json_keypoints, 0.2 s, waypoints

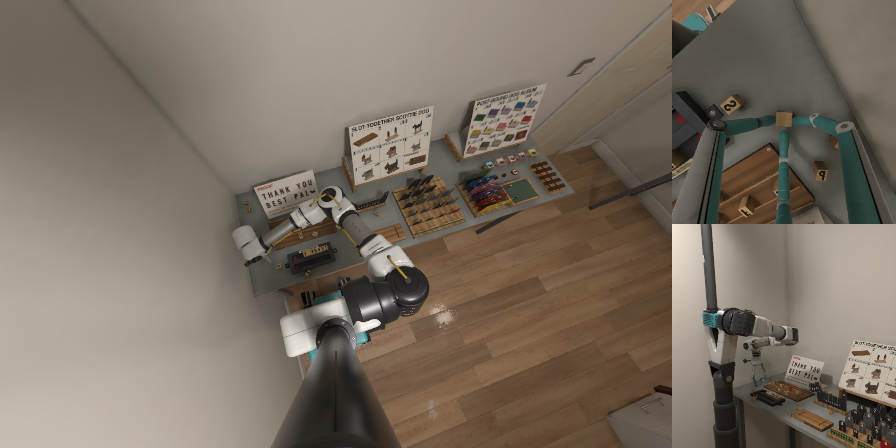R 389 232 21, 0 0 -100, 90 44 0, 23, tips 0 -21 199, 16 11 200, -11 6 197. Base. Camera 31 -19 1144, 34 -11 -93, -31 -95 0
{"arm": {"points": [389.1, 231.9, 141.1, 369.5, 223.0, 21.1, 408.1, 241.6, 21.0], "thumb": [0.0, -21.0, 199.3], "index": [16.4, 11.5, 199.7], "middle": [-10.8, 6.2, 197.5]}, "base": [0.0, 0.0, 0.000]}

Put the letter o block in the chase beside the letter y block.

{"arm": {"points": [395.8, 227.3, 156.0, 365.6, 219.3, 37.2, 410.4, 246.6, 35.6], "thumb": [0.0, -26.9, 199.3], "index": [22.4, 14.5, 199.7], "middle": [-18.8, 10.3, 198.5]}, "base": [0.1, -0.1, 0.000]}
